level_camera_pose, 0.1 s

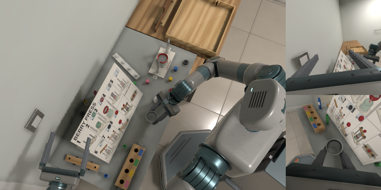R 53 1366 392, -52 80 -30, -50 0 87, 50. L -272 1028 214, 15 7 99, 99 2 -15, 128. Base. Camera 1434, 0 93 36, 100 0 0
R513841348448580470450500587050 L432757303515507599599502485128 B500500500

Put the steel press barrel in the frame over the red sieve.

R512830357448580469449500586040
